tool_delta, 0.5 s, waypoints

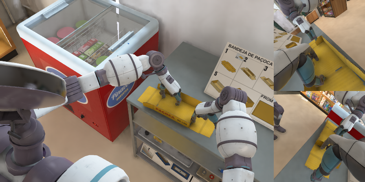R 291 1085 649, 17 98 -11, -81 20 54, 73, tips 22 -5 154, 22 121 155, 9 55 93. L 133 1105 819, 2 100 -2, -79 3 61, 40, tips 20 -18 149, 21 -102 151, 8 -54 93. Base. Camera 1122, -3 78 62, 100 4 0

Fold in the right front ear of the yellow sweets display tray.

R521544494500500500499t500500499i499500499m500500500 L502504514496501500504t501504501i501503501m500500500 B500500500
